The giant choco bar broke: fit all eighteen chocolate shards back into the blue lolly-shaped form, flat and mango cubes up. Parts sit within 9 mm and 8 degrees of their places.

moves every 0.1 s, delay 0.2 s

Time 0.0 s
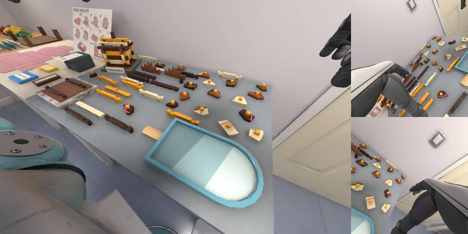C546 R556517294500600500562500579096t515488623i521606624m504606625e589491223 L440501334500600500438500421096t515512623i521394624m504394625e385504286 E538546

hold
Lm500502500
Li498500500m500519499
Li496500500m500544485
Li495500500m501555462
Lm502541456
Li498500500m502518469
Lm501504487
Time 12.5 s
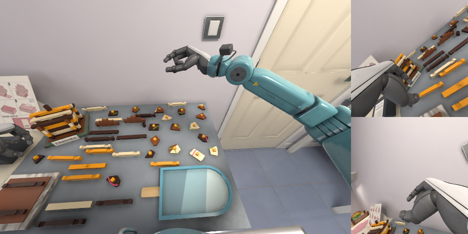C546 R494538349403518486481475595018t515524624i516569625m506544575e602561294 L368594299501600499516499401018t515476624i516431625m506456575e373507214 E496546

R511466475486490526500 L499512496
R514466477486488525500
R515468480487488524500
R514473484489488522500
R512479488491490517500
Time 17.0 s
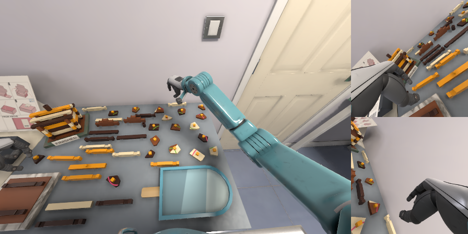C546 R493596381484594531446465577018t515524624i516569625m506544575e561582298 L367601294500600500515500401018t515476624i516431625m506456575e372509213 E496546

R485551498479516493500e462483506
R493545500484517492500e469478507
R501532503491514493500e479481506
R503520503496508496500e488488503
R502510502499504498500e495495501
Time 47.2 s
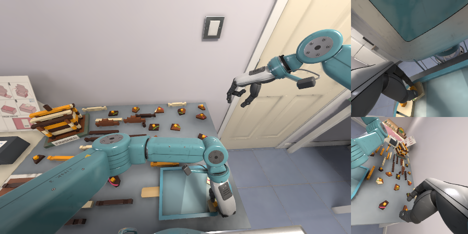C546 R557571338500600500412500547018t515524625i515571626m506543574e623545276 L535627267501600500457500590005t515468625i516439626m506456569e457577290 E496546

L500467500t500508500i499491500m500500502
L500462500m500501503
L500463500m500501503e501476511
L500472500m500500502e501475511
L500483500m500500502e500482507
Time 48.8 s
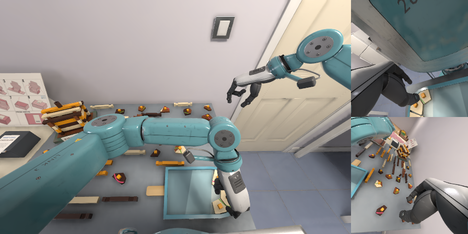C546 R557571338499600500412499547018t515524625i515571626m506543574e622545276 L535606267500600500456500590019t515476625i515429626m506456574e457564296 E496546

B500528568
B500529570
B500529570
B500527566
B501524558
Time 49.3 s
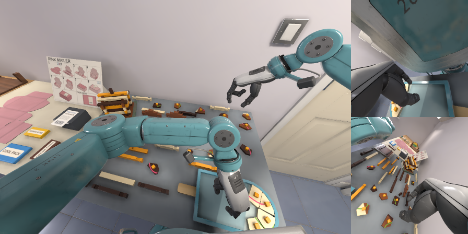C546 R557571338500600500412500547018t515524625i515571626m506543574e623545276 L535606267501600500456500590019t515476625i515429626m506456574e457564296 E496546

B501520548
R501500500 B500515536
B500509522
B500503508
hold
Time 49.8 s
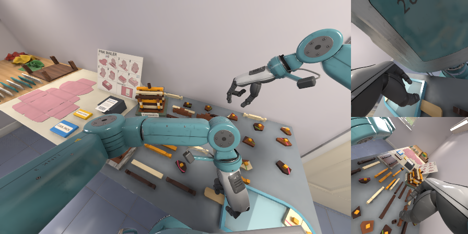C546 R557571338500600500412500547018t515524625i515571626m506543574e623545276 L535606267501600500457501590019t515476625i515429626m506456574e457565296 E496546

hold
hold
hold
hold
hold
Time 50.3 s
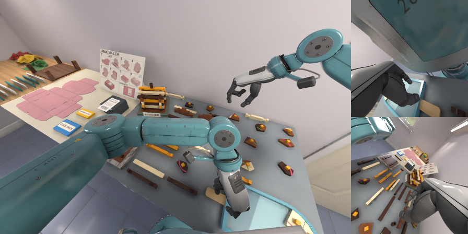C546 R557571338500600500412500547018t515524625i515571626m506543574e623545276 L535606267501600500457500590019t515476625i515429626m506456574e457564296 E496546

E497500
E480500
E451500
E417500
E391500
E378500
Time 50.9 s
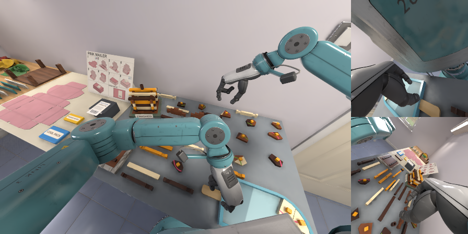C546 R538571346500600500405500531018t515524625i515571626m506543574e613545297 L528606273501600500442500581019t515476625i515429626m506456574e446564287 E486546

E381500
E401500
E435500
hold
hold
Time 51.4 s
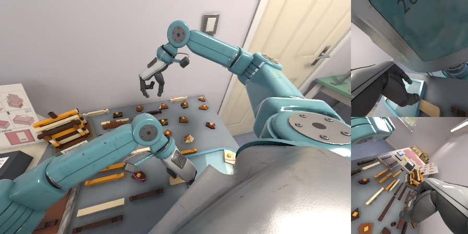C546 R468571348500600500403500474018t515524625i515571626m506543574e558545348 L501606281500600500407500536019t515476625i515429626m506456574e424565249 E453546

hold
hold
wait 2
R500501504500503500500
R500503510500507500500
R499506518500514500500
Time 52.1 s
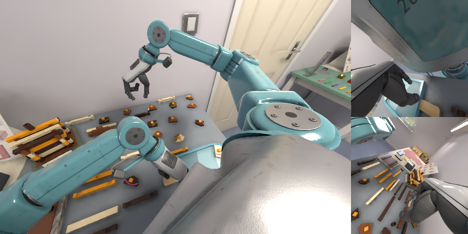C546 R463571347500600500405499470018t515524625i515571626m506543574e553545351 L498606281500600500405500531019t515476625i515429626m506456574e424564246 E450546

R498508526500521500500
R498512534500527500500
R498515539500530500500
R498518541500532500500
R497520541501532500500
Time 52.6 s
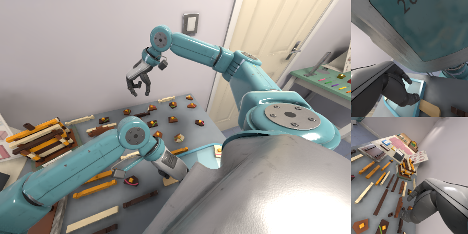C546 R462575360500600500400500505018t515524625i515571626m506543574e555546351 L498606281500600500405500531019t515476625i515429626m506456574e424565246 E450546

R497521540501532500500
R497523540501531500500
R498527539501530500500
R498530538501530500500e483507502
R498534536500529500500
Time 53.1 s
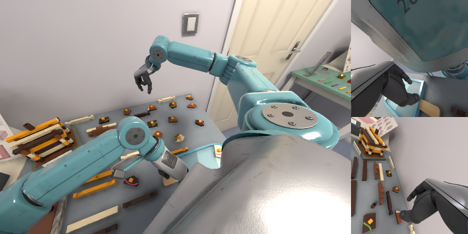C546 R461587382500600500419500558018t515524625i515571626m506543574e550549351 L498606281500600500405500531019t515476625i515429626m506456574e424564246 E450546

R497537535500527500500
R498543531501524500500
R498547526501521500500
R499547518501515500500
R499542511501509500500
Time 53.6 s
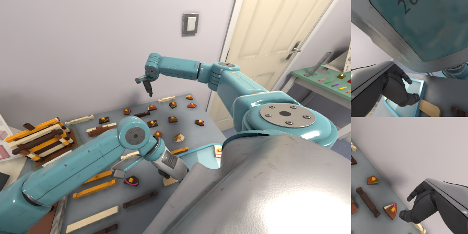C546 R460606399500600500455500590018t515524625i515571626m506543574e539556351 L498606281500600500405500531019t515476625i515429626m506456574e424564246 E450546

R499532505500505500500
R499520502
R500509501
hold
hold
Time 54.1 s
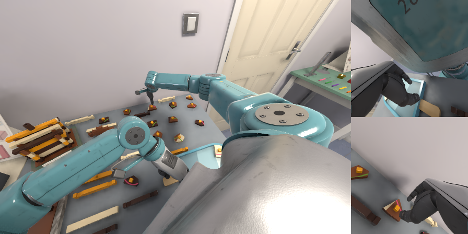C546 R460622404500600499467500594018t515524625i515571626m506543574e533562349 L498606281500600500405500531019t515476625i515429626m506456574e424564246 E450546

hold
R497509498501501500500t500506500i501492500
R495518497
R495520498t500506500i501492500
R497516500500501500500t500505500i501492500
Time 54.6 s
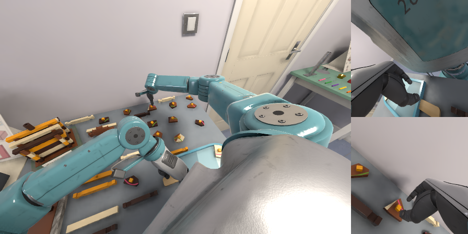C546 R459626403500600500468500595012t515528625i515565626m506543574e532564348 L498606281500600500405500531019t515476625i515429626m506456574e424564246 E450546

R499511499t500505500i501493500
R500506499t499505500i500492500e497499500
R500503500t500501499i500496499
Rt500504498i500493497m500500499
Ri501494497m500500497
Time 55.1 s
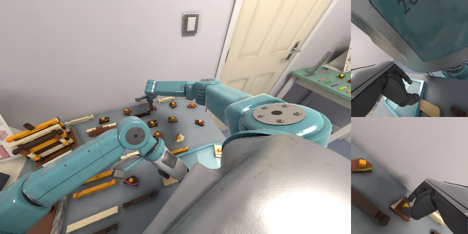C546 R458632403500600501469499595004t515532625i516558627m506543574e530566348 L498606282500600500405500532019t515476625i515429626m506456574e424564246 E450546

R500500500
R500496500m500500497
R500492500
R500488500m500500497
R500484500
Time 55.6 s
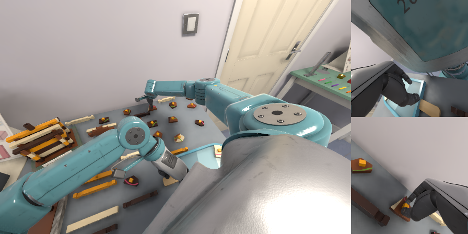C546 R458631403500600500469500595003t515532624i516557626m506543570e530565348 L498606281500600500405500531019t515476625i515429626m506456574e424565246 E450546

R503479497500497499500
R507477493500492499500
R516480484500482500500
R525484475500473500500
R531488469499468500500
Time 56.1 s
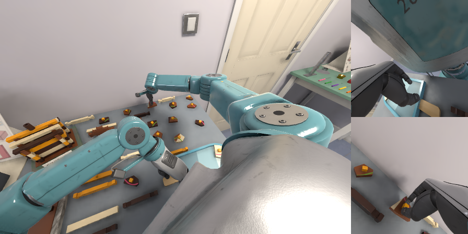C546 R461621400500600501457499590003t515532624i516557626m506544568e539561350 L498606282501600500405500531019t515476625i515429626m506456574e424565246 E450546

R531491467499466500500
R532494467499464500500
R532496467499464500500
R533497467499464500500
R532497467499464500500
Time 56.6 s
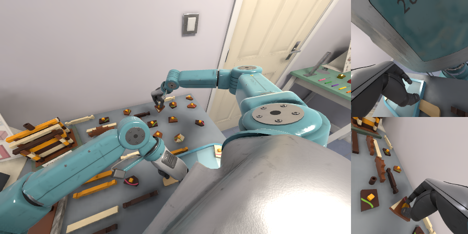C546 R478616383501600501413500548003t515532624i516557626m506544568e565553347 L498606282501600500405500531019t515476625i515429626m506456574e424565246 E450546

R532498467499464500500
R532499468499465500500
R532500468499465500500
R532500467499464500500
R532500467499464500500
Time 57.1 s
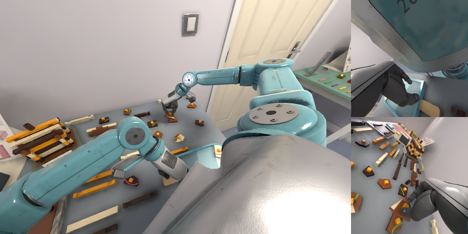C546 R495615366500600501401500487003t515532624i516557626m506544568e579546341 L498606281501600500405500531019t515476625i515429626m506456574e424565246 E450546

R533501467499464500500
R533501467499464499500
R532502467499464499500
R532502467499464499500
R533503467499464499500
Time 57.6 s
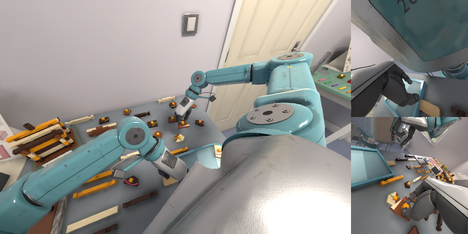C546 R512615348500600501429501429003t515532624i516557626m506544568e584541337 L498606282500600500405500531019t515476625i515429626m506456574e424565246 E450546

R533504467500464499500
R533504467500464500500
R532505467499465499500e506498496
R531506468499466499500e506500496
R528507472499469499500
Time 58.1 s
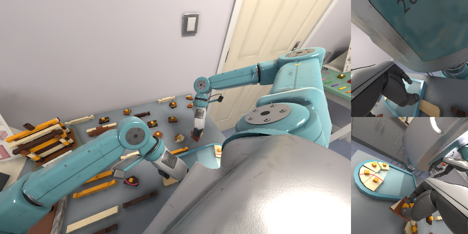C546 R529617331500600501486501401003t515532624i516557626m506544568e588538335 L498606281500600500405500531019t515476625i515429626m506456574e424564246 E450546

R524508476500473499500
R517508482500481499500
R510507490499489500500
R505504496
R501502499500499500500
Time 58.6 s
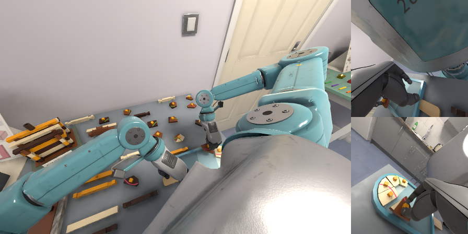C546 R540621320500600500528500404003t515532624i516557626m506544568e589538334 L498606282500600500405500531019t515476625i515429626m506456574e424565246 E450546

hold
hold
hold
R501503499500502500500
R502506498500504500500
R502508499
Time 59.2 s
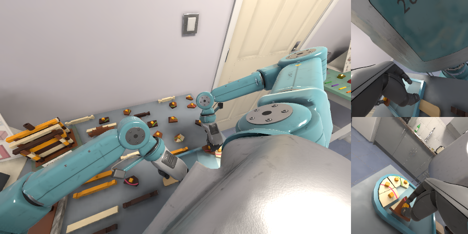C546 R540622320500600500529500404003t515532624i516557626m506544568e589538334 L498606282500600500405500531019t515476625i515429626m506456574e424565246 E450546

R501508500
R500508500499501500500
R500508500
R501507502
R502505504501501500500
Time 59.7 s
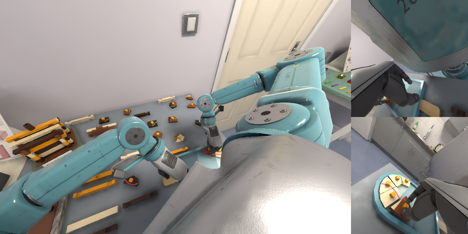C546 R541626319500600500525500403003t515532624i516557626m506544568e588539334 L498606282500600500405500531019t515476625i515429626m506456574e424565246 E450546

R502504505
R502503504500501500500
R501502503
R501501502
hold
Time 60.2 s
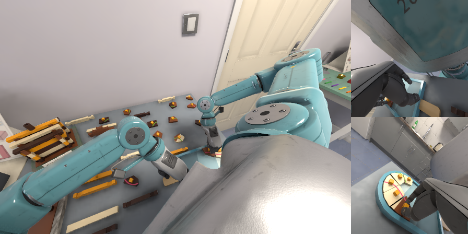C546 R541628321500600500524500403003t515533624i516558626m506544568e588540335 L498606282500600500405500531019t515476625i515429626m506456574e424565246 E450546

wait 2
R500500501t501502500i501497499
R500499501t501500500i500499500
R500498501t500499500i500501500
R500497500t500498500i500501500
R500492500t500497500i500502500
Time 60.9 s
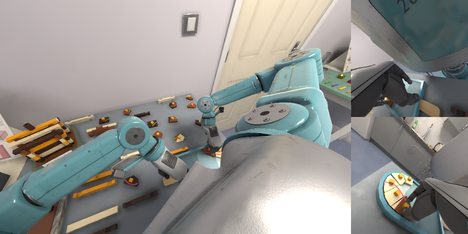C546 R542628321500600500524500403004t515533624i516559626m506544568e588539334 L498606282500600500405500531019t515476625i515429626m506456574e424565246 E450546

R499487502500502500500t500497500i500503500
R498485512500510500500t500491500i499510499m500500502
R497487523500520500500t500493500m500499503
R496490533500529500500t500496500m500499503
R495492539500535500500m500500502
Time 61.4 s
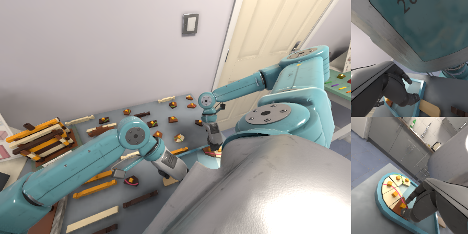C546 R541623324500600500514500401014t515526624i515566626m506543569e591536332 L498606282500600500405500531019t515476625i515429626m506456574e424565246 E450546

R494494542500537500500m500500502
R495496542500537500500m500500502
R495497542501536500500m500500502
R495497541501536500500m500501502
R495498541501537500500
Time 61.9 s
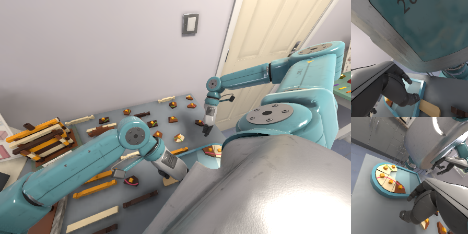C546 R538619345500600499452500412018t515524624i515570625m506543573e592534330 L498606281500600500405500531019t515476625i515429626m506456574e424565246 E450546

R495498542501537500500
R495499542501537501500
R494499541500537501500
R494499541500537500500
R494499541501536500500
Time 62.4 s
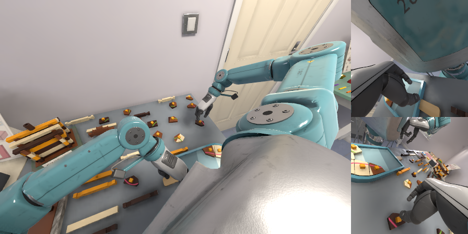C546 R536618367500600500407500462018t515524624i515571625m506543574e592534331 L498606282500600500405500531019t515476625i515429626m506456574e424565246 E450546

R495500541501536500500
R495501541501537500500
R494501542501537500500
R493501541501536500500
R494501540501536500500
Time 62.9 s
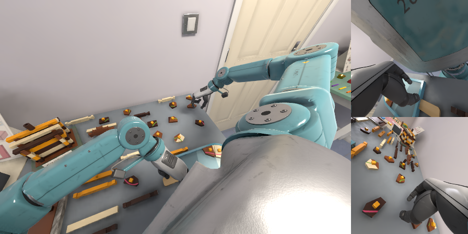C546 R533618389500600500404500529018t515524624i515571625m506543574e589536333 L498606282500600500405500531019t515476625i515429626m506456574e424565246 E450546

R494502540501536500500
R494502540500536499500
R493503541500536499500
R494503542501537499500
R494504542502537499500e469526516
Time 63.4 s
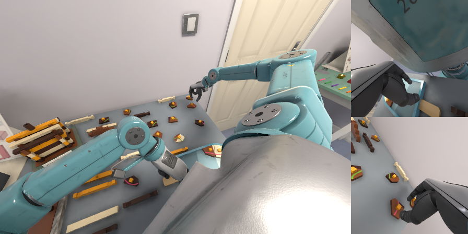C546 R530619411500600499442501581018t515524624i515571625m506543574e582544339 L498606282500600500405500531019t515476625i515429626m506456574e424564246 E450546

R495505538502534499500
R495505534502528499500
R497508523501520499500
R498507514501512499500
R499504506501506499500
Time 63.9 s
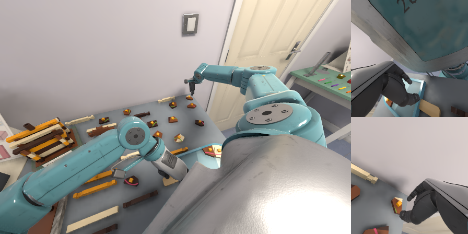C546 R527621430499600500497500600018t515524624i515571625m506543574e565556346 L498606282500600500405500531019t515476625i515429626m506456574e424565246 E450546

hold
hold
hold
R497510500500501499500t500504500i500495500
R495519500499503499500
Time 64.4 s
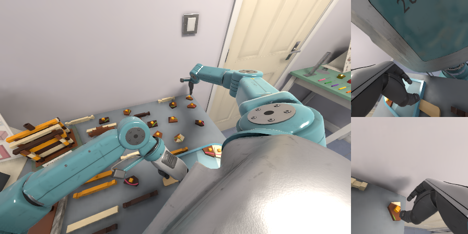C546 R527623433500600501505499600018t515524624i515571625m506543574e562557347 L498606282500600500405500531019t515476625i515429626m506456574e424565246 E450546

R495521499499503500500t500504500i500495500
R498517500t500503500i500495500
R500511500t500503500i500495500
R500506500t500503500i501495500
Rt500503500i501494500
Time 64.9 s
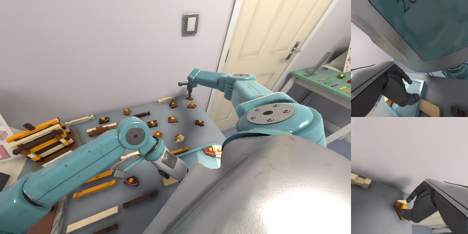C546 R525631432500600499508500600010t515529624i515564626m506543574e557562347 L498606282500600500405500531019t515476625i515429626m506456574e424565246 E450546

Rt500503500i501495500
Rt500504500i500495500
Rt500501500i500498499
R500497500t500503499i500496498m500500498
R500493500m500500497
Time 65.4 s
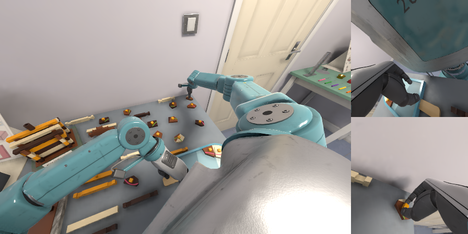C546 R525632433500600500508500600004t515532624i516558626m506544574e557562347 L498606282500600500405500531019t515476625i515429626m506456574e424565246 E450546

R500488500t500505499i501495499m500500497
R500485500m500500497
R500483500
R500485500m500500497
R500491500
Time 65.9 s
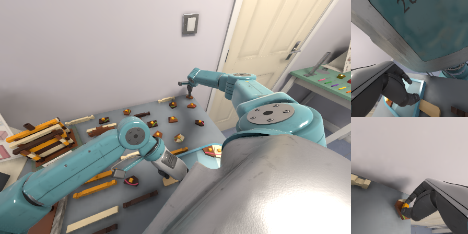C546 R525627432500600500508500600004t515532624i516557626m506544571e560559347 L498606282500600500405500531019t515476625i515429626m506456574e424565246 E450546

hold
hold
R500500500
hold
R500497499 L497498500500499500500
R498492497 L493495501500498500500e493493499
